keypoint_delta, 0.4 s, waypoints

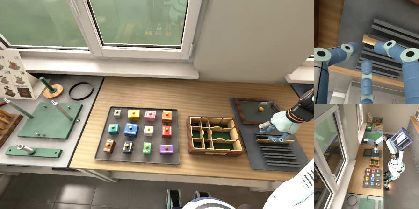R 527 604 265, -1 100 -1, 97 0 -24, 27, tips 0 -21 147, 19 11 146, -18 11 147. Base. Head 3 54. Camera 709, 0 81 58, 100 0 0

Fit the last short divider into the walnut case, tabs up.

R582514490503501519499501486t500500500i500500500m500500500
